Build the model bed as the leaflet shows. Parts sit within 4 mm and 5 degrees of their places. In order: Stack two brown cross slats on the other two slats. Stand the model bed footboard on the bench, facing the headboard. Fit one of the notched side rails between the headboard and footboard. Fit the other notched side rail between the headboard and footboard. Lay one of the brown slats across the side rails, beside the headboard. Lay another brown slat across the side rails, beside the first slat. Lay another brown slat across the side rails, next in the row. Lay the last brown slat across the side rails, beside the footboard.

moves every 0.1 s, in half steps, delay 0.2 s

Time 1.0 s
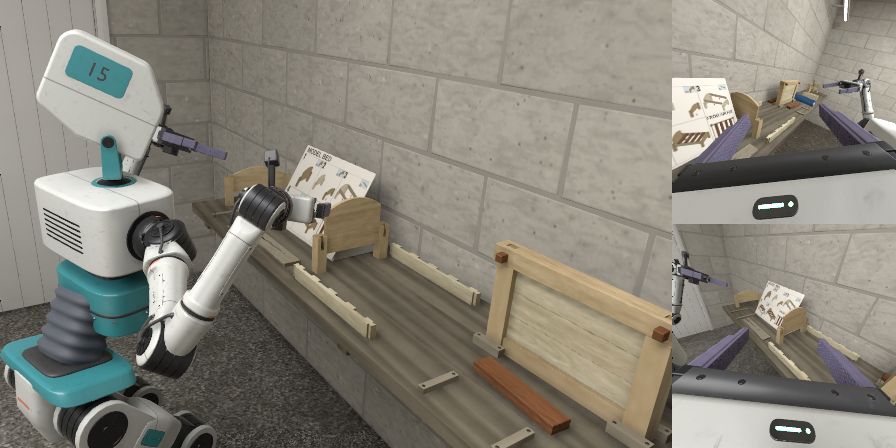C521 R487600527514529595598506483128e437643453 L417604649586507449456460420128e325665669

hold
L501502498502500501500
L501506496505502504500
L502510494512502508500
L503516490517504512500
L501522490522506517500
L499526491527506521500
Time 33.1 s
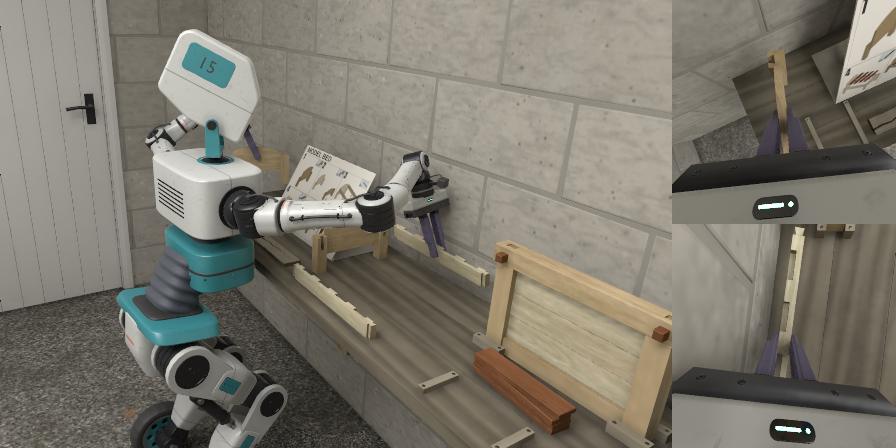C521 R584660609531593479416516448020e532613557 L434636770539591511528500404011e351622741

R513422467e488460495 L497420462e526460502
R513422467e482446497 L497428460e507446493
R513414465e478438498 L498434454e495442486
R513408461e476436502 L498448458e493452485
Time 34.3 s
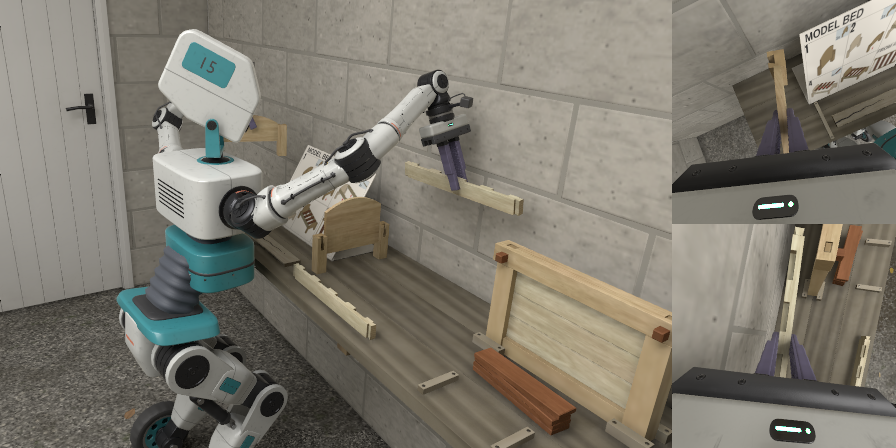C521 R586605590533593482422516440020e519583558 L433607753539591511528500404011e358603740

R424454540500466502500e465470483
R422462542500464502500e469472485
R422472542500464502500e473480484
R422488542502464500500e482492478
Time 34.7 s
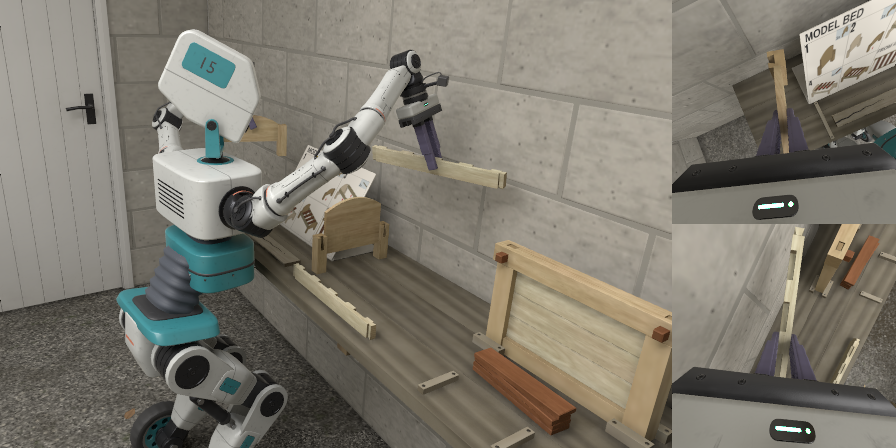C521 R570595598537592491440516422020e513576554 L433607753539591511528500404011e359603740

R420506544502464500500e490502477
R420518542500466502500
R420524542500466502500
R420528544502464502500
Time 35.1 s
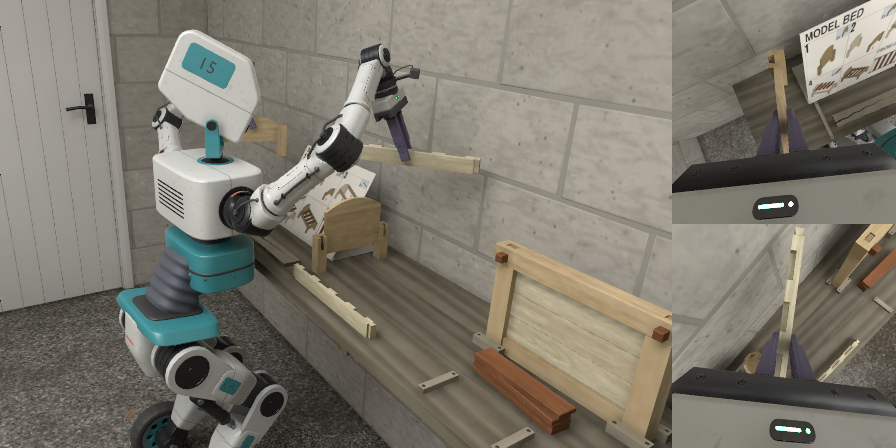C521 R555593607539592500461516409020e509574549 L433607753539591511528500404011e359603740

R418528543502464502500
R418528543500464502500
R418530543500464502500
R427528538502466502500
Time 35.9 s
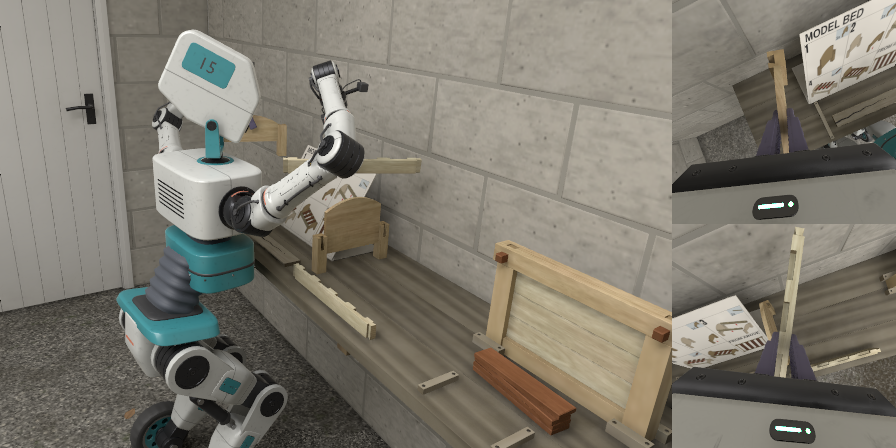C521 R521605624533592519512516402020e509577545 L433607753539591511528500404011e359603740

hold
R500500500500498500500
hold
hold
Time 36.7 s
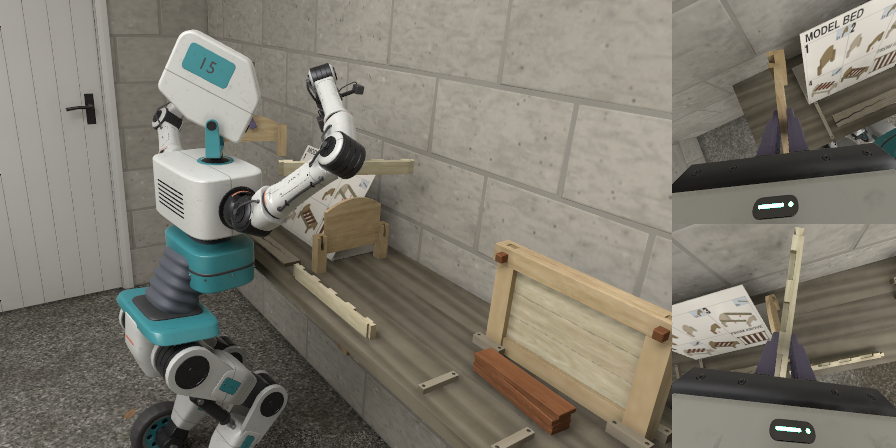C521 R517606626531593521520516403020e510577546 L433606753539591511528500404011e359603740

R498450500e498456502 L498450498e504454500
R500450500e498456502 L500450500e504454500
R500454498e500458500 L500452500e504456500
R500460500e500460498 L500458500e500458500
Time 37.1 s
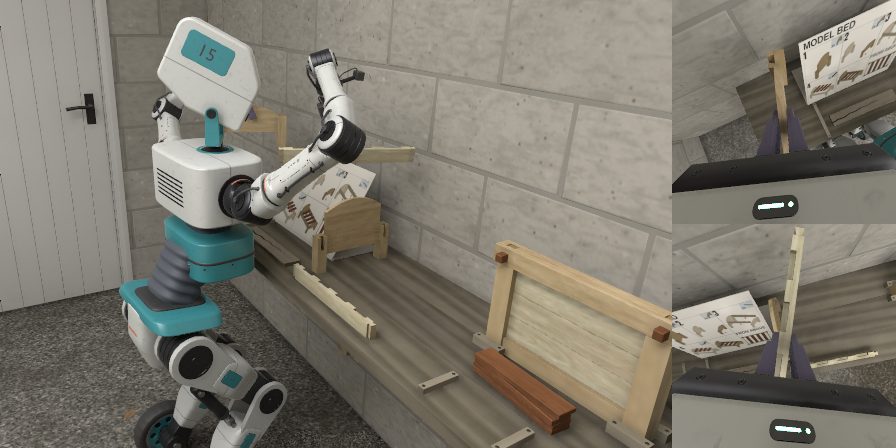C521 R517598626531593521520516403020e510569546 L433598753539591511528500404011e359594740

R500462500e500460498 L500460500e498460500
R500460500e500460500 L500460500e500460500
R500458500e500460500 L500460500e500460500
R500460500e500460500 L500460500e500460500
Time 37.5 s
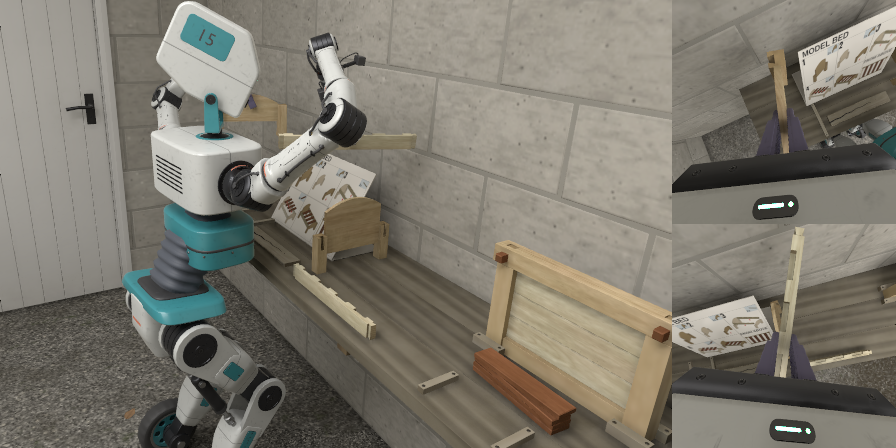C521 R517588626531593521520516403020e509560546 L433588753539591511528500404011e359585740

R500460500e500460498 L500460500e500460500
R500466500e502464496 L500466498e496462500
R498480498e502474496 L500478498e494474500
hold
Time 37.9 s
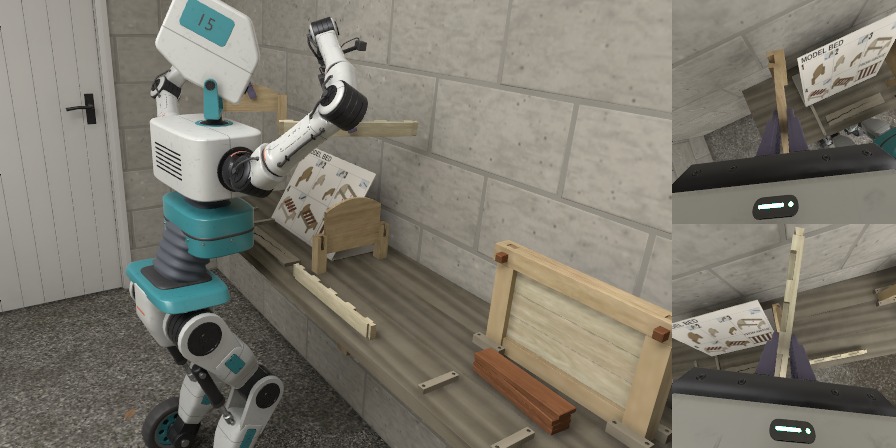C521 R517578626531593521520516403020e509551546 L433578753539591511528500404011e359576740

R500498500
hold
hold
hold
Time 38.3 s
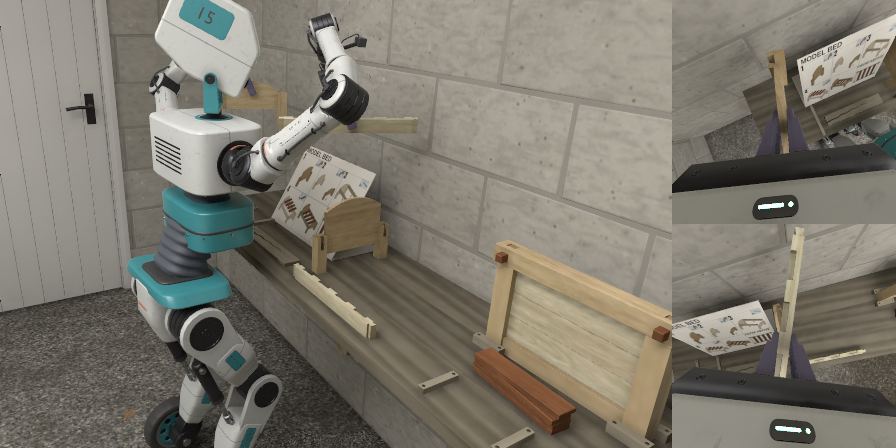C521 R517577626531593521520516403020e510547546 L433577753539591511528500404011e358573740

B498500498
B491500490
B479500477
L498496496 B466501464
R496496494 B456502452
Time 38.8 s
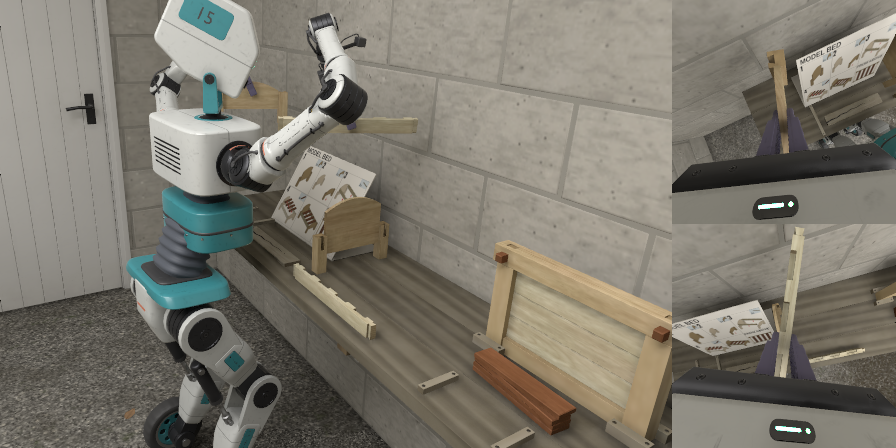C521 R517577625531593521519516403020e508547544 L434577752539591511527500404011e359573740

L498496498 B448503443
R498498498 B442503436
R498498496500502500500 B438504432
B437504430
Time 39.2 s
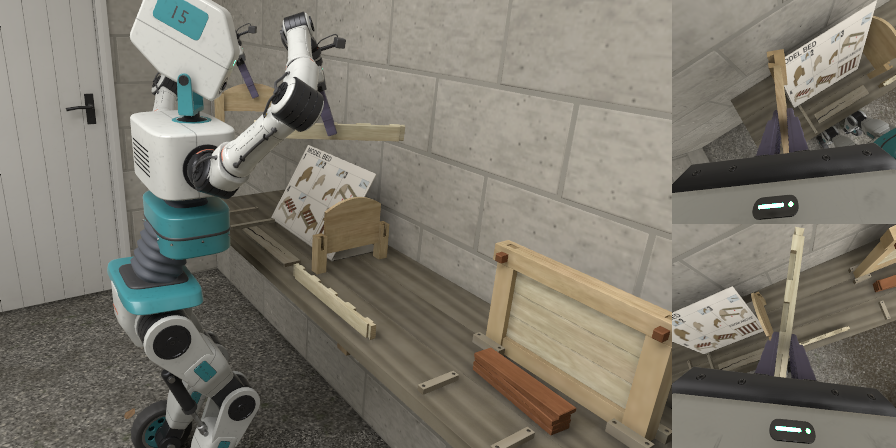C521 R504577603533593517507516402020e482547520 L437577739540591506515500401011e362573735

R498498500 L498498500 B438504431
B442504436
B449503443
B457502452
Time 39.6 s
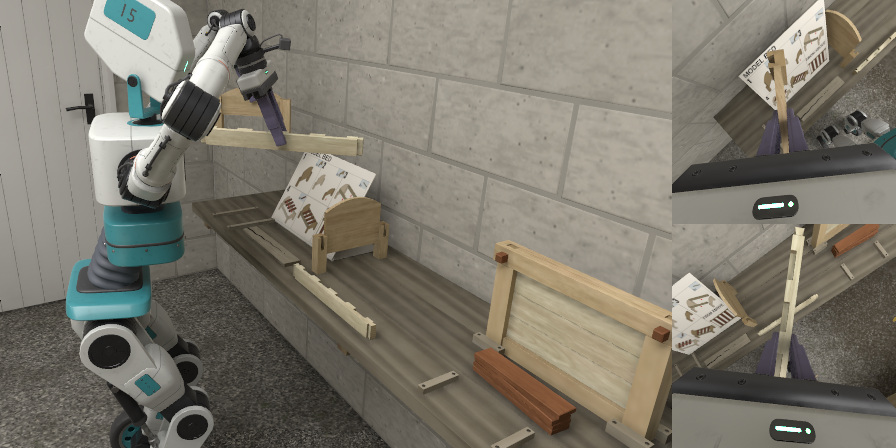C521 R472577564536593509483516403020e436548492 L439577713541591497492500400011e365573728

R503500503 B467501463
L501500502 B479501476
B491501489
R504502505 L502502504 B503500493
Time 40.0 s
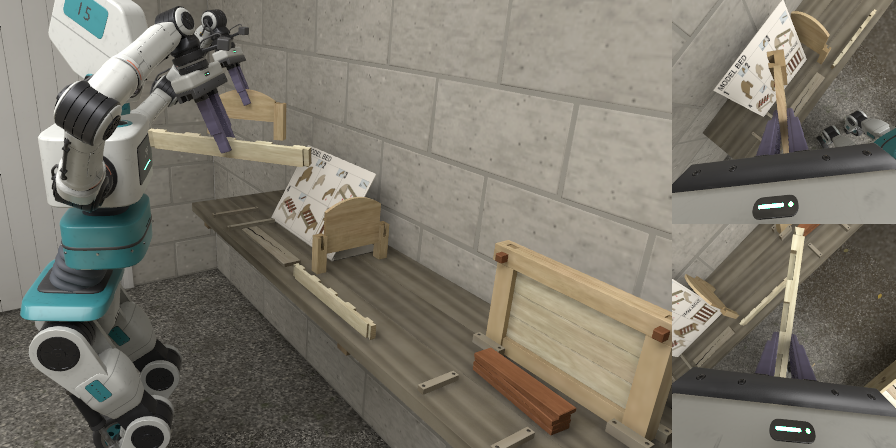C521 R449577546537593504470516406020e401548478 L437577698540591491478500403011e366573722

B515499487
B526499475
R504500495 L505500497 B536499464
B546498454
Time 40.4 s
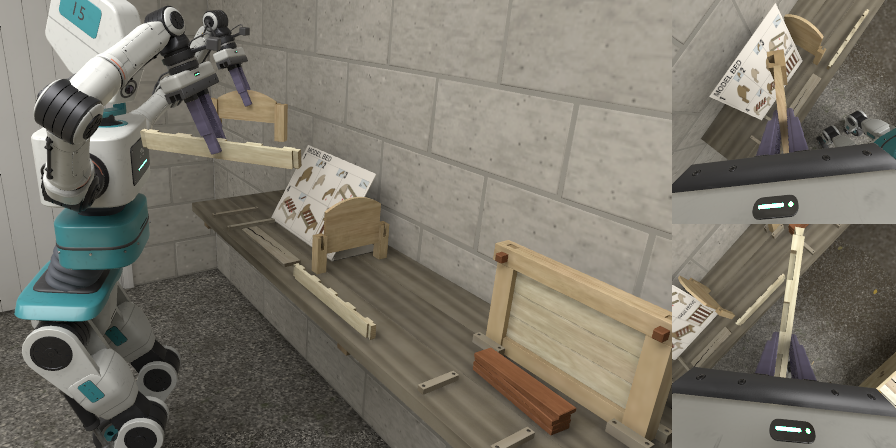C521 R446577542538593502465516408020e397547477 L441577694540591489473500404011e371573722

L503500498 B553497446
B559497440
B562497437
B564496436
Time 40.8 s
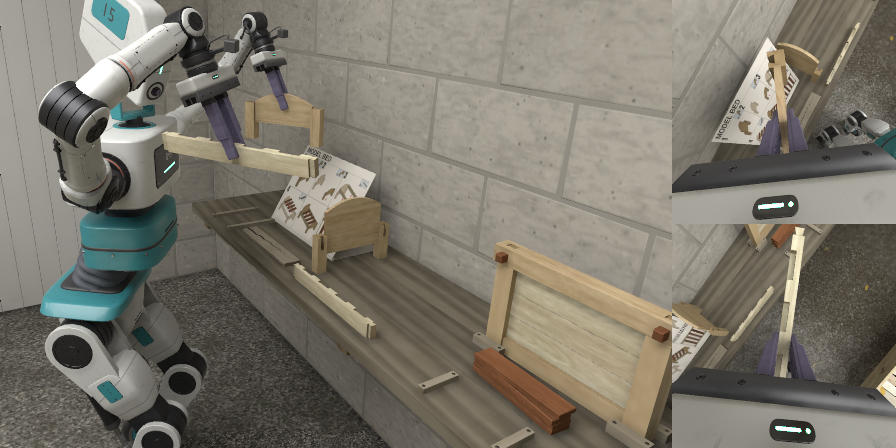C521 R458577530537593497453516413020e401547472 L474577681538591484460500408011e409573719

R499500498 B563496436
B560496439
B555497444
B549498451
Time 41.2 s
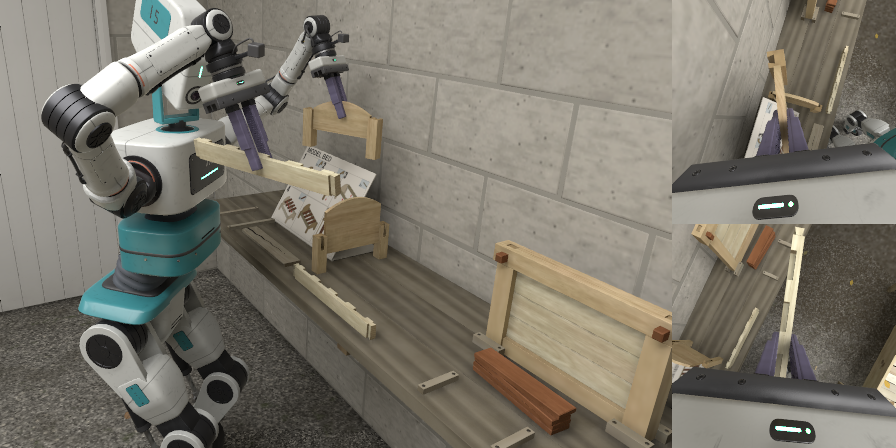C521 R473577510536593489437516424020e405547465 L518577655533591477443500418011e461573705

B540498460
B530499470
R496498502 B519500480
L495496504 B508500491
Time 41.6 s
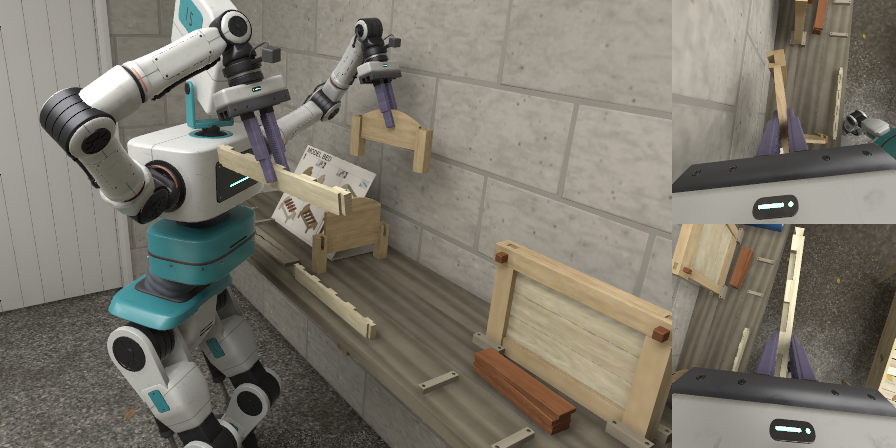C521 R482577492534593484426516435020e408548458 L549577629529591472431500428011e500573687

R500496504 L496496507
hold
hold
hold
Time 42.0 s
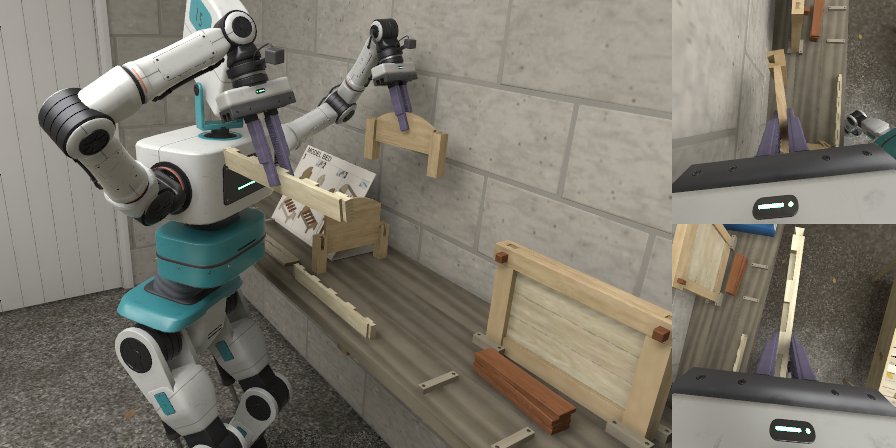C521 R483577488533593483423516438020e408547457 L555577622528591471428500430011e509573682

L501500498
hold
hold
E501500
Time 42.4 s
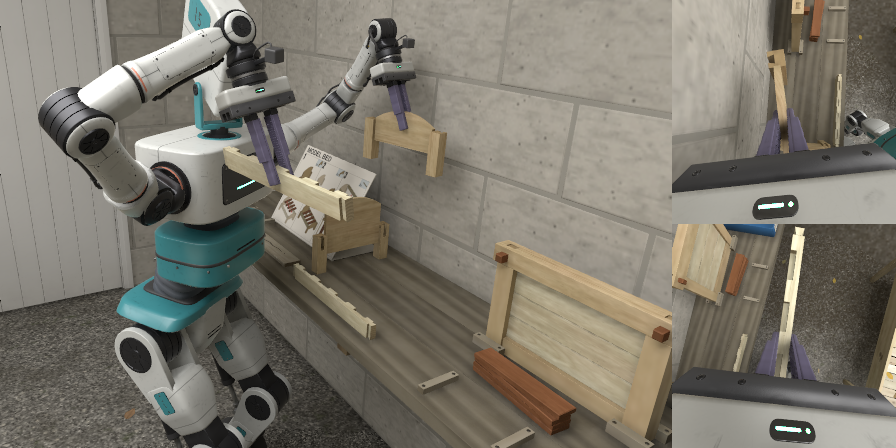C521 R483577488533593483423516438020e408547457 L555577623529591471428500430011e508573682

E513504
E538511
E570520
E602529
E627537
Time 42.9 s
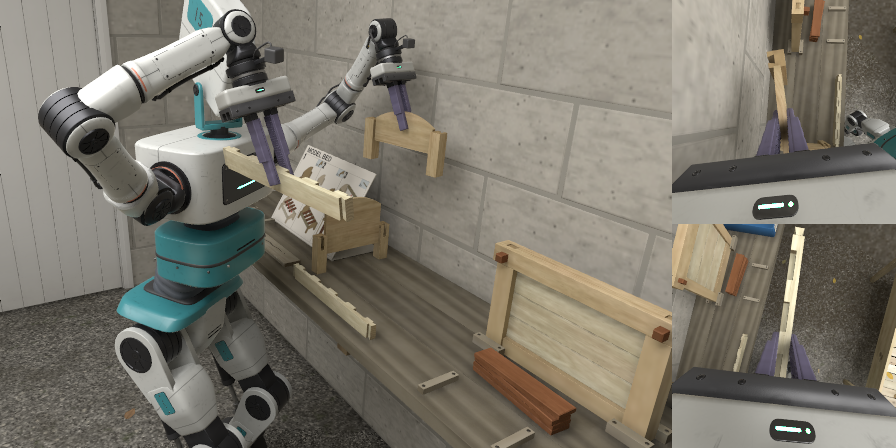C521 R483577488533593483423516438020e408547457 L555577623529591471428500430011e508573682

E642541
E647542
E640540
E622535
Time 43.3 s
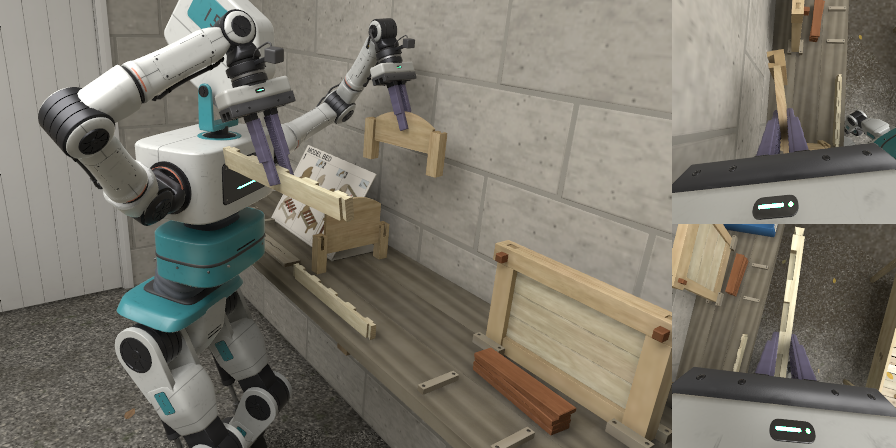C521 R483577488533593483423516438020e408547457 L555577623529591471428500430011e508573682

E595528
E561518
hold
hold
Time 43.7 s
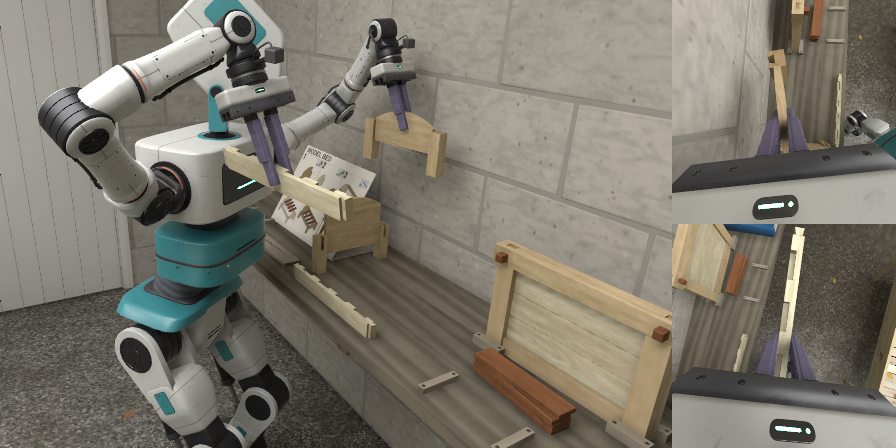C521 R483577488533593483423516438020e408547457 L555577623529591471428500430011e508573682

hold
hold
hold
hold
L501502496500496500500
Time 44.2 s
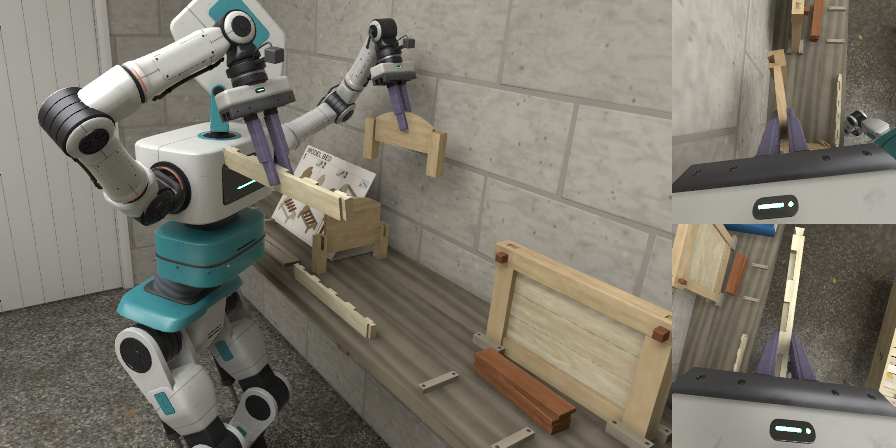C521 R483577488533593483423516438020e408547457 L555577623529591471428500430011e508573682

L504508491500490500500
L509520479500484500500
L514530468500478500500
L519542455500470500500
L521552443500466500500
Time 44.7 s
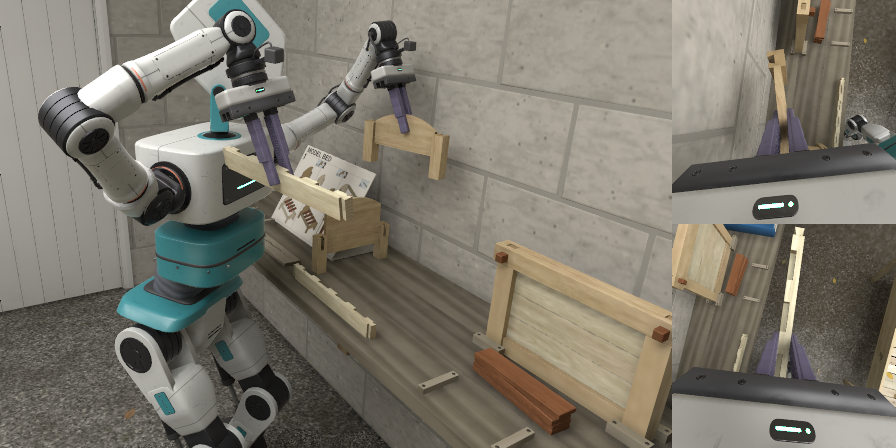C521 R483577488533593483423516438020e408547457 L555578621530591472432500427011e509573682

L523558438500466500500
L523560436500466500500
L523560436498464500500
L523562438498464500500
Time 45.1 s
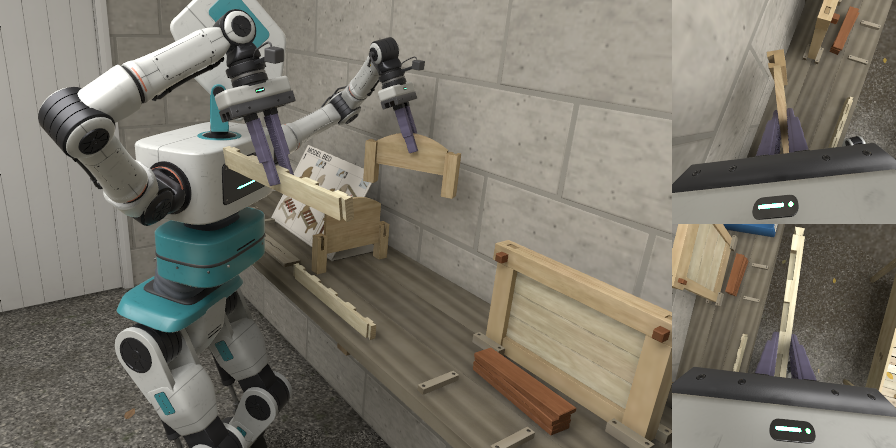C521 R483577488533593483423516438020e408547457 L561590609536591482454501411011e513573677

L523562438498466500500e531490448
L523562438500466500500e532490442
L522564440500464500500e534494434
L520566441498464500500
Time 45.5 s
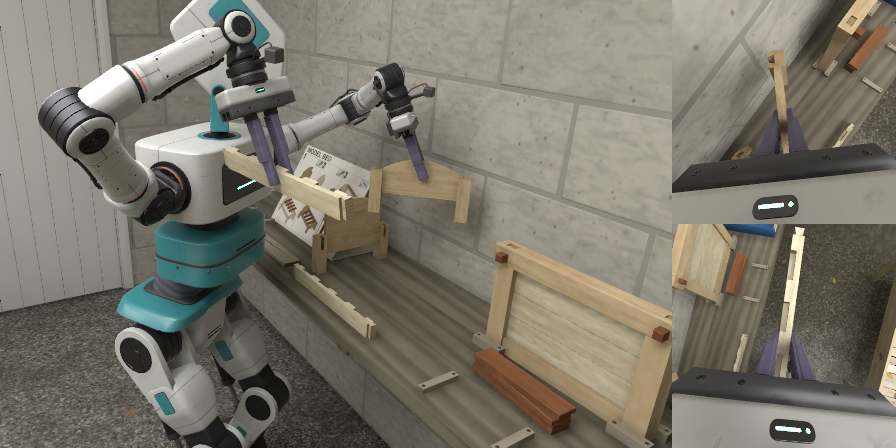C521 R483577488533593483423516438020e408547457 L566605594540591492480500402011e520571667

L520568441498466500500
L520570441500466500500
L520572443500464500500
L518572443498464500500
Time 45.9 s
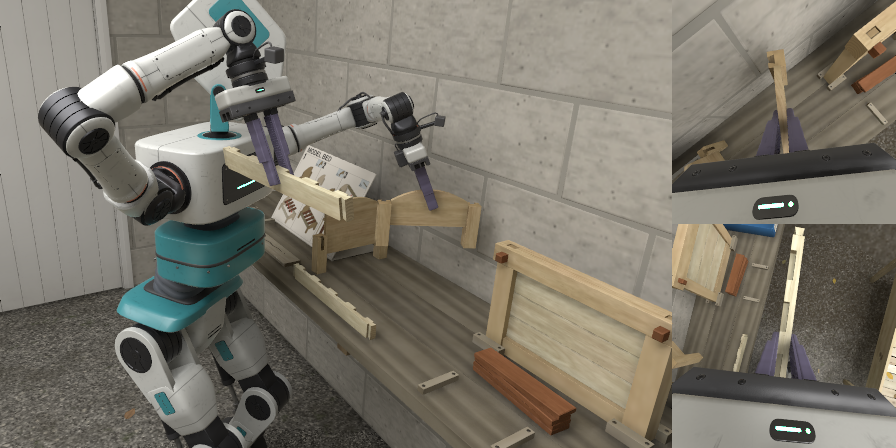C521 R483577488533593483423516438020e408547457 L571620581541591503508500400011e528571651

L518570443498466500500
L517568446500466500500
L515562454500470498500
L513552464499476498500
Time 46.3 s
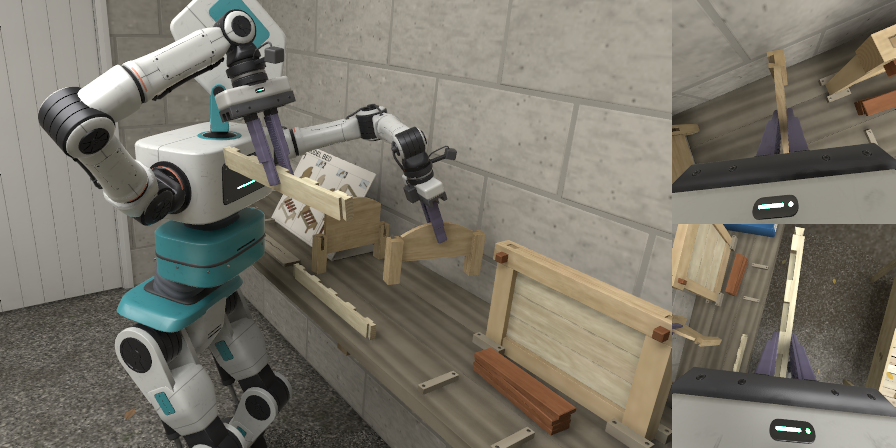C521 R483577488533593483423516438020e408547457 L575636568538592514535500406011e533576632

L507536477498482500500
L503522486500488500500
L501508494
hold
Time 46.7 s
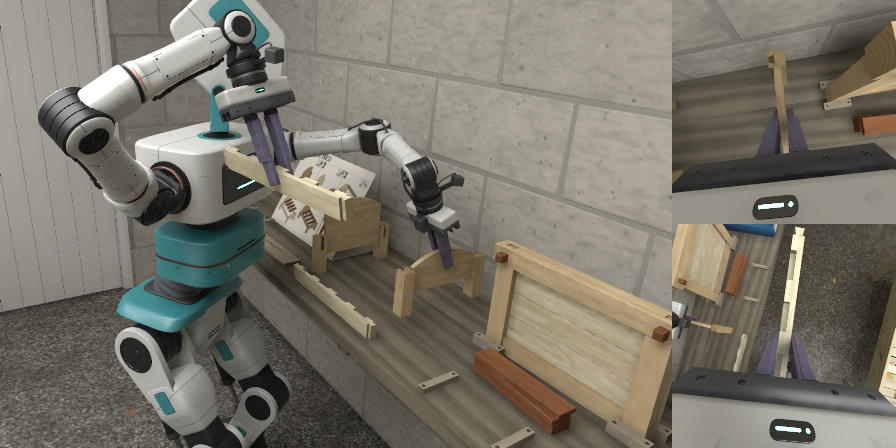C521 R483577488533593483423516438020e408547457 L578648560534591522553500415011e534583618

L500498502498500500500
hold
hold
hold
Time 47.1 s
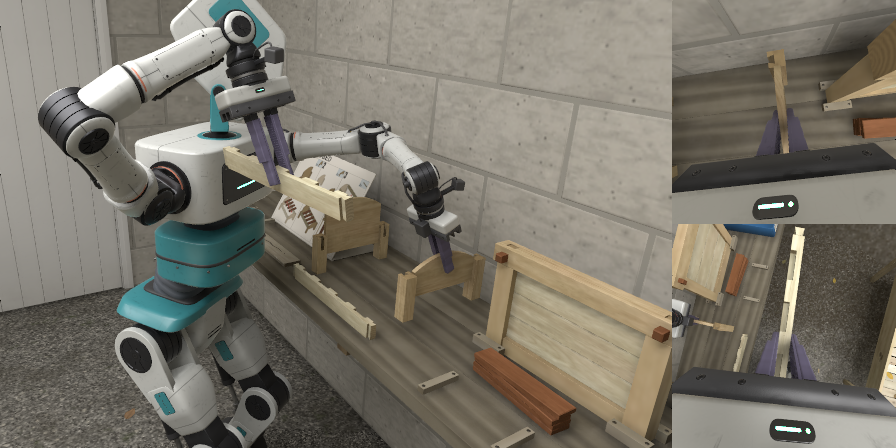C521 R483577488533593483423516438020e408547457 L578649559534591522555500416011e534583616

hold
L498508500
L498518500
L498528501
L498534501
L500536500
